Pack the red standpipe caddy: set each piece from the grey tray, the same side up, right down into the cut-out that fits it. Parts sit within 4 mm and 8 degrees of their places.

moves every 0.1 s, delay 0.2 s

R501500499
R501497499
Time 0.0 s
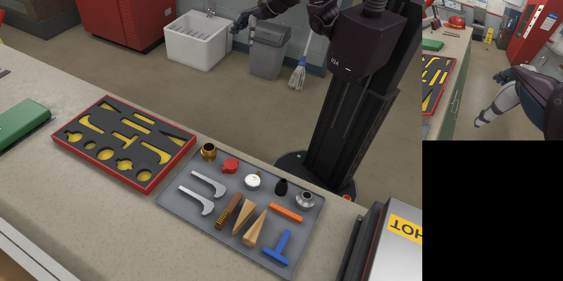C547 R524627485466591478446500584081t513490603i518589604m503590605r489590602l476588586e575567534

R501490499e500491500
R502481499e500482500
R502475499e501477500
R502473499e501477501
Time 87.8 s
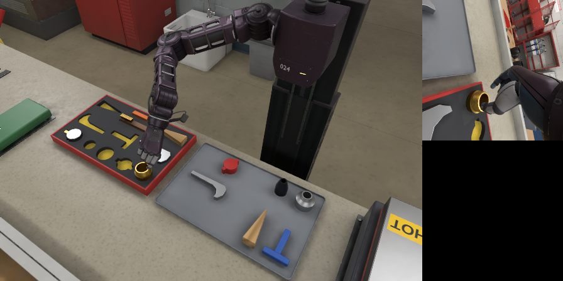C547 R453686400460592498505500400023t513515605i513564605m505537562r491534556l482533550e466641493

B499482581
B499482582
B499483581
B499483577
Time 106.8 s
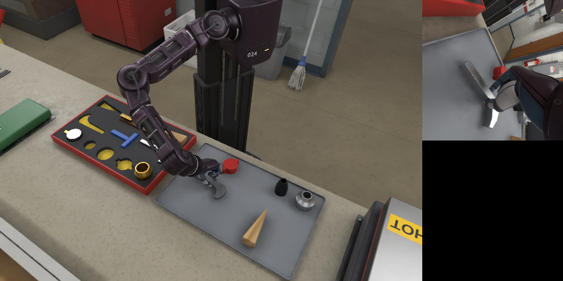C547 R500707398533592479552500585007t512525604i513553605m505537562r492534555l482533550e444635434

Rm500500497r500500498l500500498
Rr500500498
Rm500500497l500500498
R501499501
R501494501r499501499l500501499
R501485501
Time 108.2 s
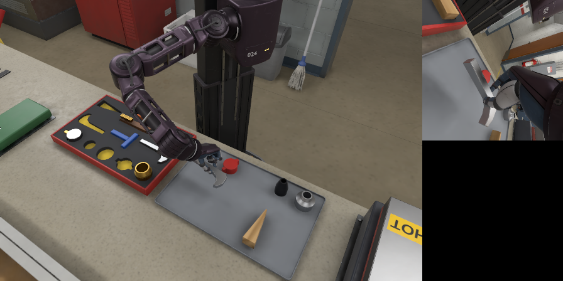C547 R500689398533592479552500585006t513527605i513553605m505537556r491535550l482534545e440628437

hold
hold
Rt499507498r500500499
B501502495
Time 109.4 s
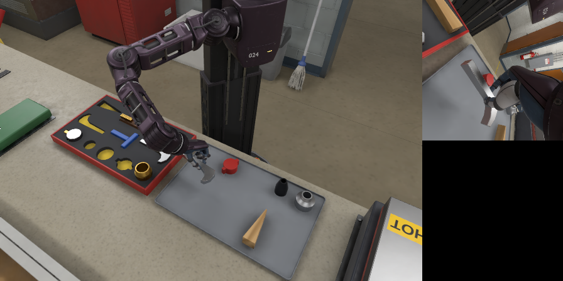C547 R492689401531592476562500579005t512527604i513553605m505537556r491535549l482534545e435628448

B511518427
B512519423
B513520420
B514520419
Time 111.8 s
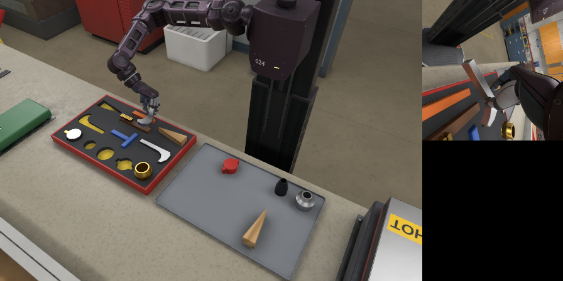C547 R444689462498592461600500496005t513527604i513553605m505537556r491535549l482534545e449628534

R497499500500504500500
R493499500501509501500
R487499500501514501500
R483499500501518501500
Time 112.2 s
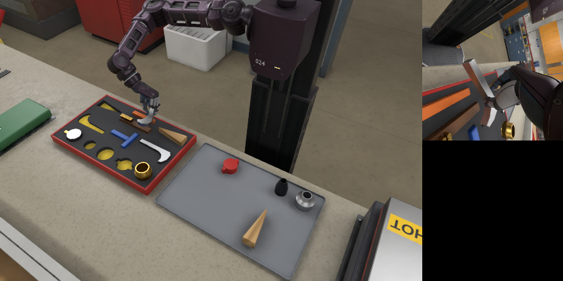C547 R444689462498592461600500494005t513527604i513553605m505537556r491535549l482534545e449628534

R481499499501520501500
R481499499501520502500
R481499499501520502500
R481499499501520501500
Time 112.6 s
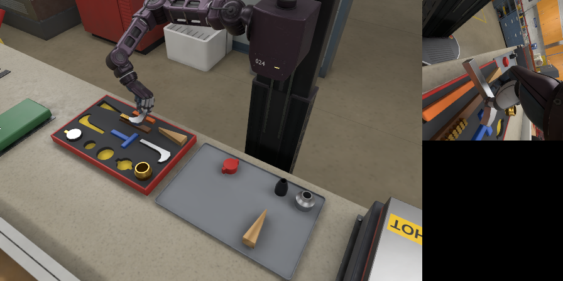C547 R437689462488593464596501471005t513527604i513553605m505537556r491535549l482534545e450626536

R481499499502521501500
R481499499502521501500
R481498499501520501500
R481498499501520501500
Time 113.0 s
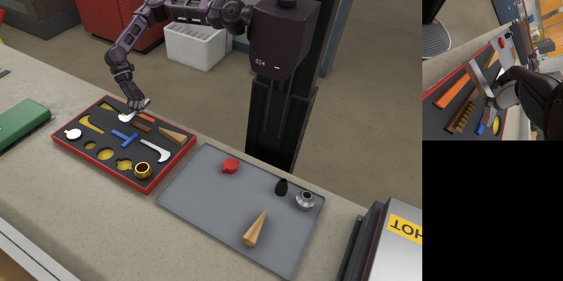C547 R428689462477593472583504445005t513527604i513553605m505537556r491535549l482534545e450625538

R481499499502520500500
R481499499502520500500
R481499498501520501500
R481498498501520501500
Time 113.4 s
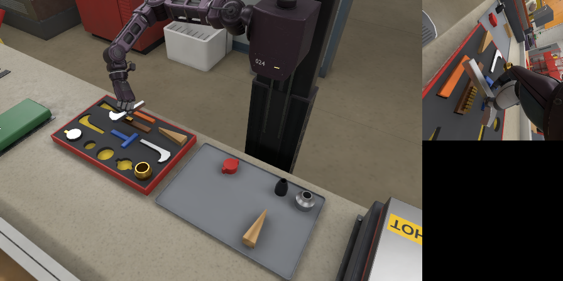C547 R419689462470594482564506423005t513527604i513553605m505537556r491535549l482534545e451624538

R480499499502521500500
R480499499502520500500
R481499498502520500500
R481499498501520500500
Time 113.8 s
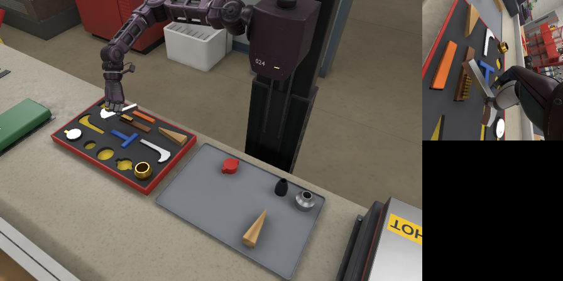C547 R411688462466594493539508408005t513527604i513553605m505537556r491535549l482534545e450625537

R480499499501521500500
R480499499501521499500
R480499498502520499500
R480499498502520499500
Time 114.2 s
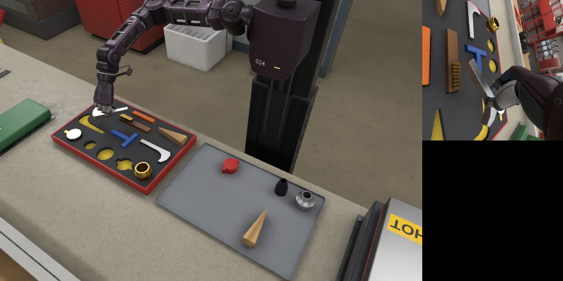C547 R402689462466594505512509401005t513527604i513553605m505537556r491535549l482534545e449627534

R480500498501520500500
R480501499501521500500
R480502499501520499500
R480504499501520499500
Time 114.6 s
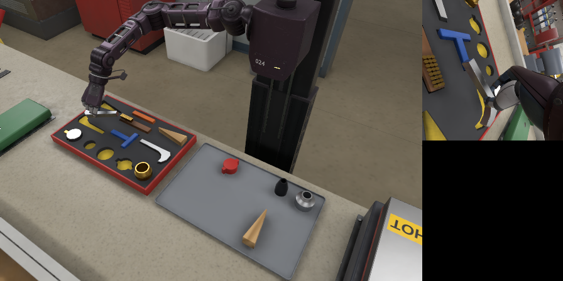C547 R393689462471594516483511402005t513527604i513553605m505537556r491535549l482534545e448630529

R481510499501519499500e496507479
R483514499501517500500
R490514500501510500500
R497512500501504500500
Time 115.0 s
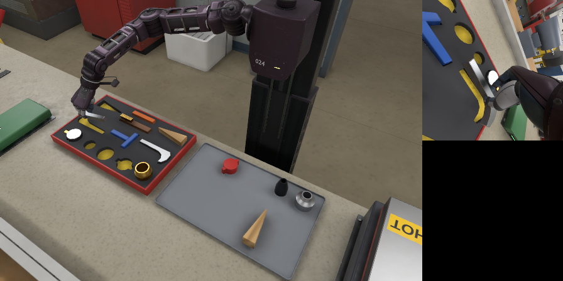C547 R386691462478595523460513409005t513527604i513553605m505537556r491535549l482534545e446633522

hold
R502501500
R502499500
hold
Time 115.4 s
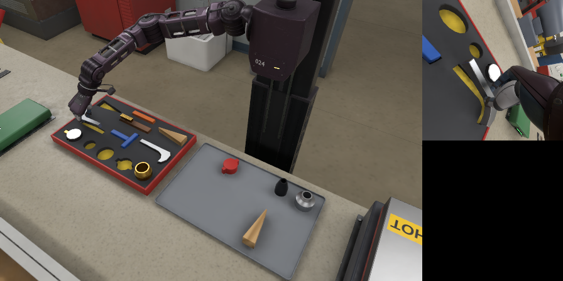C547 R382696462482595527449514415005t513527604i513553605m505537556r491535549l482534545e445636517

hold
R502500500502499502500
R502502500506497505500
R502504500507496505500
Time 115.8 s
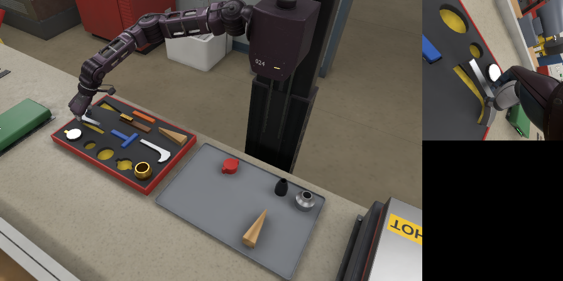C547 R382697462482594527449514415005t513527604i513553605m505537556r491535549l482534545e445636517

R502504500
R501504500
R499503500
R498502499499500502500
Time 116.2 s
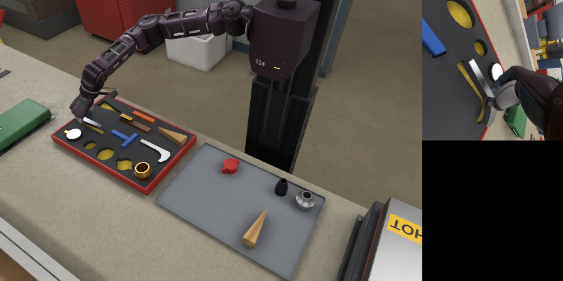C547 R382698462476591533451518415005t513527604i513553605m505537556r491535549l482534545e445636516

R500502499498500504500
R503502501498500507500
R504503501497500509500
R504503501496500509500
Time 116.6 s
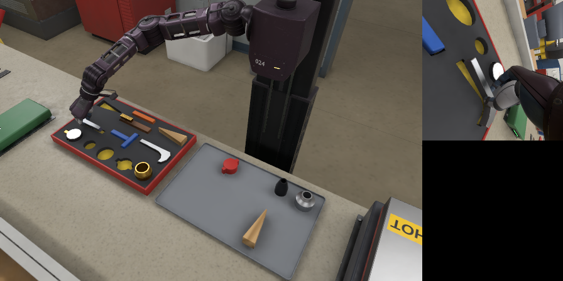C547 R381700462474591532451515414005t513527604i513553605m505537556r491535549l482534545e446637516

R504503501496500507500
R503502501498500505500
hold
hold
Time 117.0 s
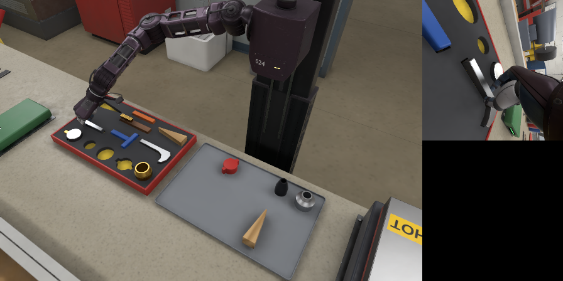C547 R381701462463589527449505414005t513527604i513553605m505537556r491535549l482534545e447637521

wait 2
R502499500t499505499i500497499
R502498500t499502500i500499500
R501492500t500499500i500501500
R503485498499499500500t500497500i500503500
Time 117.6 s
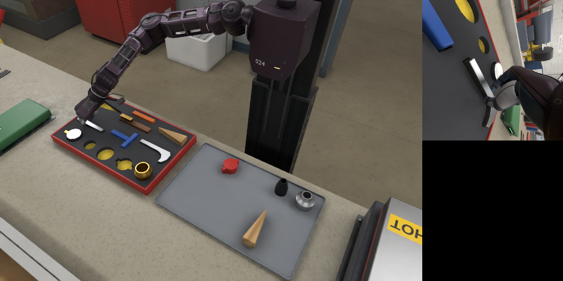C547 R382701462461588527449504414005t513527604i513554605m505537556r491535549l482534545e447637522

R514476494498498498500t500495500i500505500
R527472490497496496500t500484500i500515500m500500502r500500502l500500501
R541478484497494493500t500484500m500501503r500499504l500500502
R550488480496493491500m500500505
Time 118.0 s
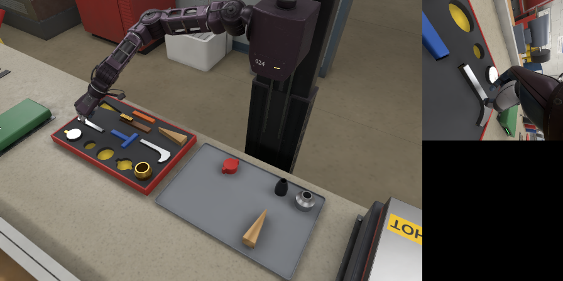C547 R385695461462589525451503413012t513523604i513558605m505537556r491535549l482534545e447635524

R554495477496492490500i500504500r500499504
R554498476495491490500m500499503r500500502l500500501
R554500477496492490500r500500502l500500501
R554500478496492490500m500500501l500500501
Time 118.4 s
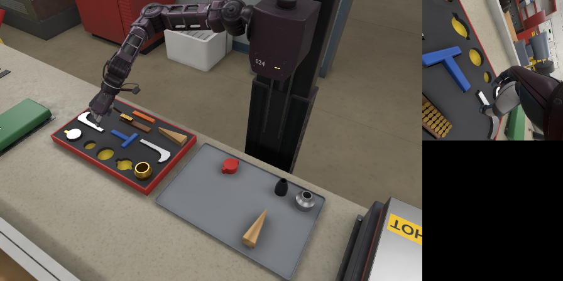C547 R405690452471594516461503408032t513509604i513570605m505537561r491533554l482534547e447631528

R554500477496492490500m500500501l500500501
R554500477497491490500e498502492
R554500477497491489500
R554499477497492489500
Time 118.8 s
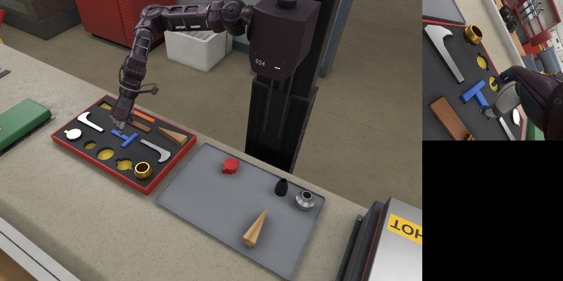C547 R427690443482598508472502404032t513508604i513570605m505537562r491534555l481534548e447632528

R553500477498492489500
R553500477498492490500
R554500476498491490500
R553500476499492490500
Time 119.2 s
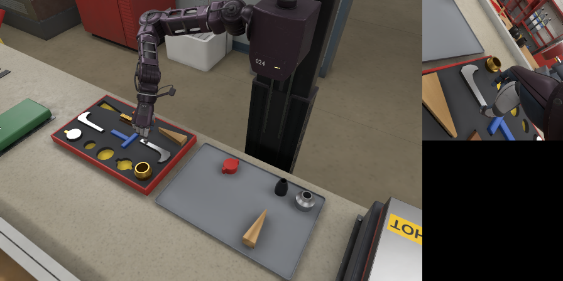C547 R449690433496600503484502401032t513508604i513570605m505537562r491534555l481534549e446635522

R553499476499492489500
R553499476499492489500e501513471
R554500477499492489500
R553500477499492490500
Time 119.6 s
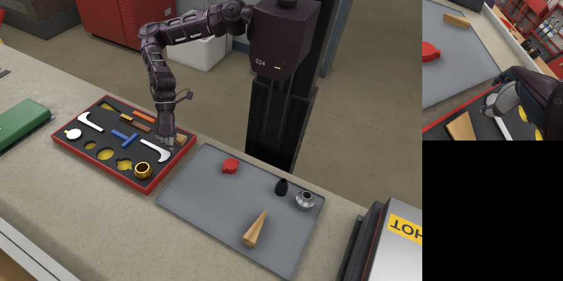C547 R471690424510599501496502400032t513508604i513570605m505537562r491534555l481534549e446642512

R554500476500492490500
R553500476500492490500
R553500476501492489500
R553500477501492489500
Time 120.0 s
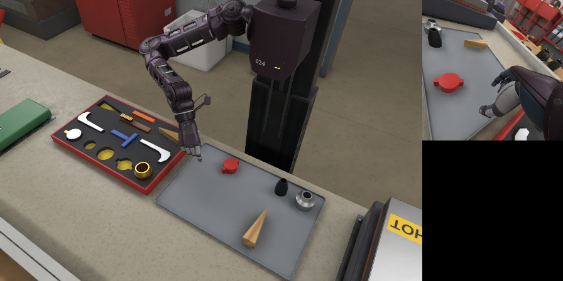C547 R493690414524597503507501400032t513508604i513570605m505537562r491534555l481534549e448648497

R553500477501492490500
R553500477501492490500e521511461
R554500476501492490500
R553500476501492490500
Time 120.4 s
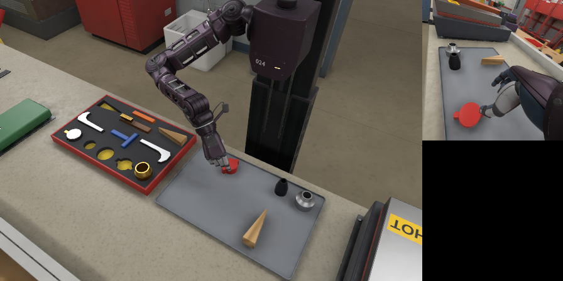C547 R514690404538592509519501402032t513508604i513570605m505537562r491534555l481534549e455655482

R553501476502492490500
R553501476503492490500
R554500477503492491500
R554500476503493491500
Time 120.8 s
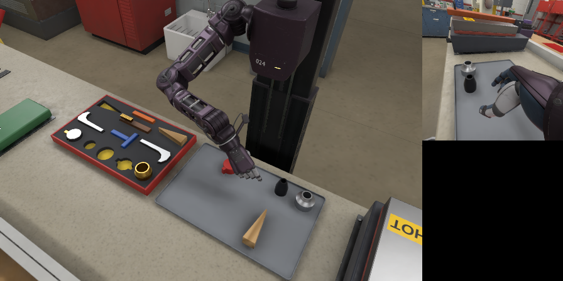C547 R536690394549585517531501405032t513509604i513570605m505537562r491534555l481534549e466659465

R554500476503493490500
R552501476503493491500
R547504480503494492500e544498474
R538508483502495494500e537493478
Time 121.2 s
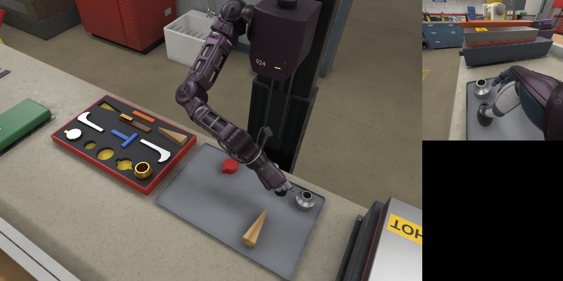C547 R559690385558577527541501409032t513509604i513570605m505537562r491534555l481534549e483662451

R523510490501497496500e523494486
R509510496e510498494
R501506500
hold
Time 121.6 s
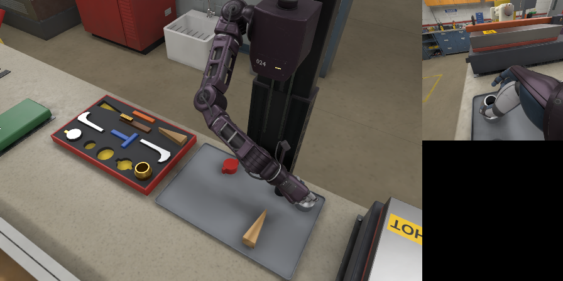C547 R572694379562571534548500412032t513509604i513570605m505537562r491534555l481534549e499660442

R500501500
hold
hold
hold
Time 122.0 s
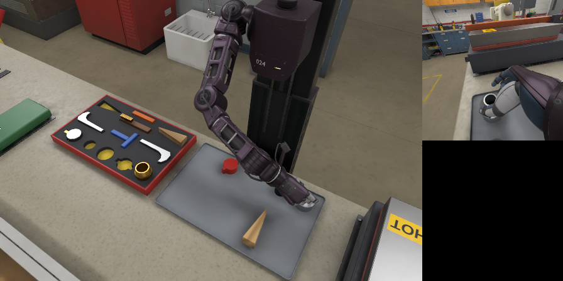C547 R572695379562571533547500412032t513509604i513570605m505537562r491534555l481534549e499661442

hold
R500499501
R500499502
R500500502
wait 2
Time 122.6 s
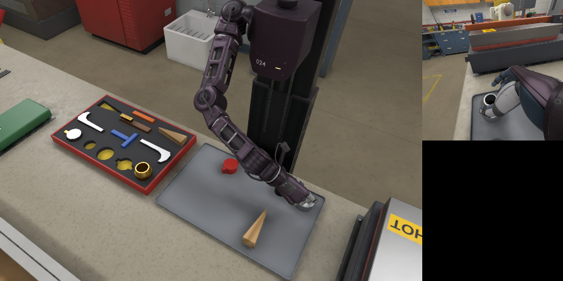C547 R572695379562571533547500412032t513509604i513570605m505537562r491534555l481534549e499661442

hold
R500506501t500505500i500495500l501499501e500499499
R499512501e500498499
R499514500t500505500i500495500l501499501e501499499
R500511500t500504500i500495500e502500499
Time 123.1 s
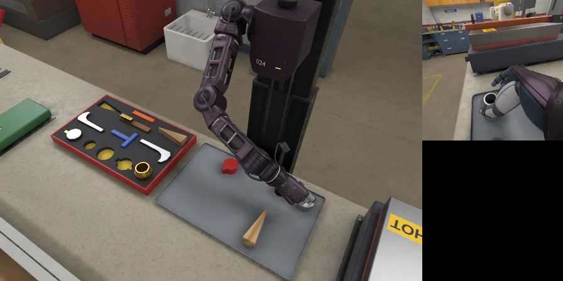C547 R572696379562571533547500412031t513509604i513569605m505537562r491534556l482534549e499661442

Rt500504500i500495500
Rt500504500i500495500
R500500501t500504500i500498500
Rt500504500i500501500
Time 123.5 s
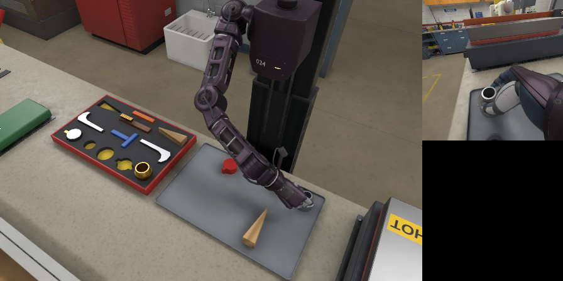C547 R571700379562571533547500412023t513514604i513563605m505537562r491533556l482533550e499660442

Rt500504500i500501500
Rt500501500i500496500
Rt500506499i501491499m500500498r500501498l500500499
R501497500t500510498i501487498m500500497r500500497l500500498
R501491500t500511497i501488497l501500498e494490496
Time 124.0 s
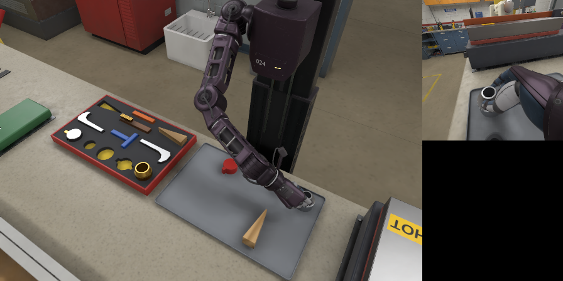C547 R571700379562571533547500412018t513519605i513563606m505537562r491533556l482533550e499660442

R497478502500501500500t501513497i501487497m500500497r500500498l501500498e485483494
R491464504500502500500r500500498l501500498
R480459507501504500500m500500497r500500498l500500498
R466462511501507500500r500500498l500500498
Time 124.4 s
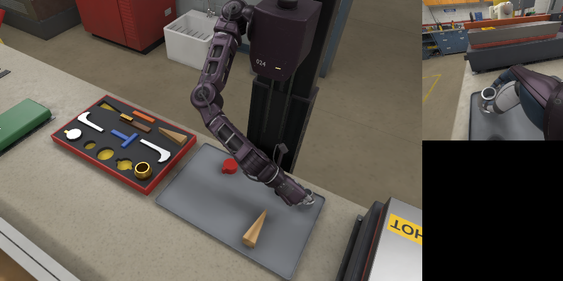C547 R570694380562571533546500411017t512519604i512560605m505537559r492534553l483533547e496657441

R455470514501510500500m500500497r500500498l500500498
R448479516501512500500
R446488517502512500500t502513497m500500498r500501498l500501498
R445494517502512500500
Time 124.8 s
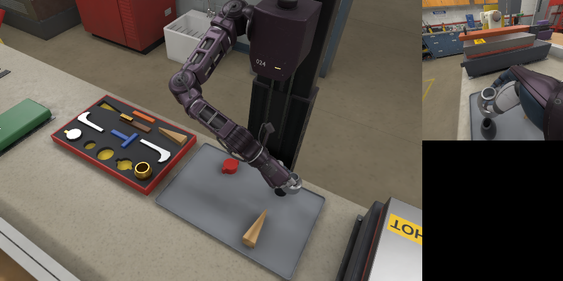C547 R558682383565571527538501408017t512519604i512560605m505537556r492533550l482533545e479649445

R445498517502512501500m500501498r500501498
R445499517502512501500
R445499516502512500500e471492540
R446500516502512500500
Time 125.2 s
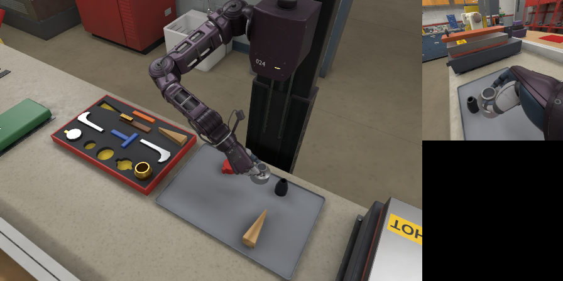C547 R535678389568571517521503402017t512519604i512560605m505537554r492534548l482534543e462645460

R445500517502513500500
R446499517502513500500
R446500517502512500500
R446500516501512500500
